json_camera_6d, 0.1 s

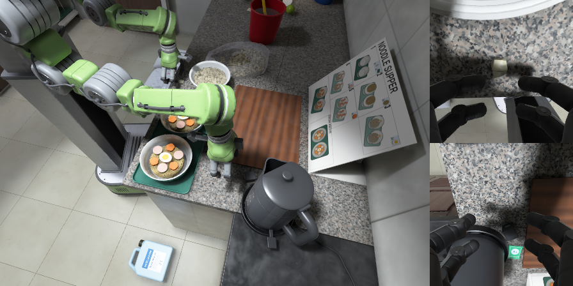R 36 61 633, 15 54 82, 24 -83 50, 59, tips 18 -38 147, 18 37 147, -18 37 147, -18 -37 147. L -176 -283 951, -1 52 86, -29 82 -50, 33, tips 18 25 130, 18 -25 130, -18 -24 131, -18 25 131. Base. Camera 1488, 1 -52 -86
{"right": {"position": [0.036, 0.061, 0.633], "rotation": [-0.958, -0.121, 0.259, 0.241, -0.831, 0.502], "gripper": 0.059, "thumb": [0.018, -0.038, 0.147], "index": [0.018, 0.037, 0.147], "middle": [-0.018, 0.037, 0.147], "ring": [-0.018, -0.037, 0.147]}, "left": {"position": [-0.176, -0.283, 0.951], "rotation": [0.956, 0.255, -0.144, -0.293, 0.816, -0.498], "gripper": 0.033, "thumb": [0.018, 0.025, 0.130], "index": [0.018, -0.025, 0.130], "middle": [-0.018, -0.024, 0.131], "ring": [-0.018, 0.025, 0.131]}, "base": [0.000, 0.000, 0.000]}

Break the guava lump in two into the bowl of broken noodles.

{"right": {"position": [0.036, 0.061, 0.633], "rotation": [-0.958, -0.120, 0.260, 0.241, -0.831, 0.502], "gripper": 0.056, "thumb": [0.018, -0.035, 0.147], "index": [0.018, 0.034, 0.147], "middle": [-0.018, 0.034, 0.147], "ring": [-0.018, -0.034, 0.147]}, "left": {"position": [-0.174, -0.279, 0.956], "rotation": [0.959, 0.248, -0.138, -0.284, 0.819, -0.499], "gripper": 0.030, "thumb": [0.018, 0.022, 0.130], "index": [0.018, -0.022, 0.130], "middle": [-0.018, -0.021, 0.130], "ring": [-0.018, 0.022, 0.130]}, "base": [0.000, 0.000, 0.000]}
